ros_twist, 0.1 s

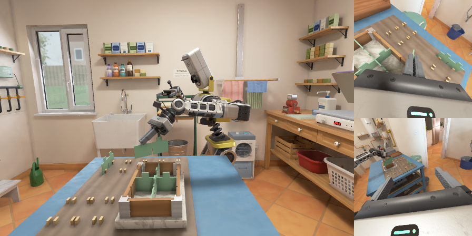R 328 -182 323, 56 81 -17, 82 -57 0, 110. L 461 595 183, 73 35 -59, 43 -90 0, 3. Base. Camera 415 1352 403, -12 -98 -17, -99 12 -2

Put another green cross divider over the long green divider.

right_twist: {linear: {x: 0.000, y: 0.000, z: 0.000}, angular: {x: 0.00, y: 0.00, z: 0.00}}
right_gripper: {position: 0.110}
left_twist: {linear: {x: -0.018, y: 0.067, z: -0.014}, angular: {x: -0.01, y: 0.01, z: -0.63}}
left_gripper: {position: 0.000}
cmd_vel: {linear: {x: 0.000, y: 0.000}, angular: {z: 0.00}}
